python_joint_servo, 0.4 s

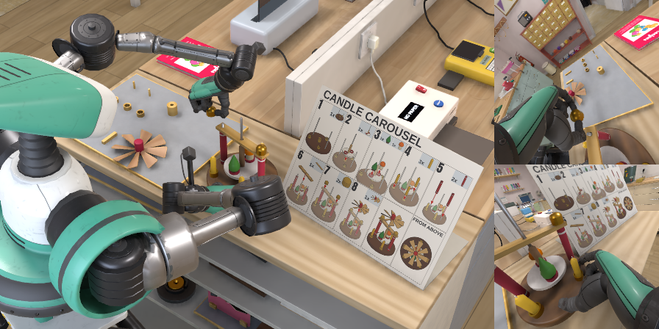R joints 90 7 -124 102 -160 85 7, 489 59 29, 59 48 -65, 64 -77 2, 50, tips 23 3 125, 20 93 126, 6 44 72, -10 40 65, -21 39 59. L joints 105 23 -108 72 90 -115 156, 524 196 167, 0 0 -100, 37 -93 0, 10, tips 17 -28 107, 18 -63 109, 7 -45 63, -10 -42 56, -22 -41 51. Torso joints 303. Base. Camera -289 -935 1277, 47 57 -68, 77 -64 -1
right.servo_j([1.564, 0.129, -2.169, 1.782, -2.786, 1.483, 0.130])
right.gripper.move(0.050)
right.move_thumb(0.023, 0.003, 0.125)
right.move_index(0.020, 0.093, 0.126)
right.move_middle(0.006, 0.044, 0.072)
right.move_ring(-0.010, 0.040, 0.065)
right.move_little(-0.021, 0.039, 0.059)
left.servo_j([1.836, 0.397, -1.893, 1.259, 1.573, -1.999, 2.723])
left.gripper.move(0.010)
left.move_thumb(0.017, -0.028, 0.107)
left.move_index(0.018, -0.063, 0.109)
left.move_middle(0.007, -0.045, 0.063)
left.move_ring(-0.010, -0.042, 0.056)
left.move_little(-0.022, -0.041, 0.051)
torso.move(0.303)
base.move(0.000, 0.000, 0.000)

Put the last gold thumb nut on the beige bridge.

right.servo_j([1.556, 0.129, -2.171, 1.770, -2.772, 1.461, 0.122])
right.move_thumb(0.015, 0.003, 0.125)
right.move_index(0.015, 0.091, 0.126)
left.servo_j([1.870, 0.259, -1.999, 1.117, 1.692, -1.944, 2.732])
left.gripper.move(0.000)
left.move_thumb(0.018, -0.039, 0.102)
left.move_index(0.020, -0.050, 0.102)
left.move_middle(0.007, -0.044, 0.063)
left.move_ring(-0.010, -0.042, 0.057)
left.move_little(-0.021, -0.041, 0.052)
torso.move(0.301)
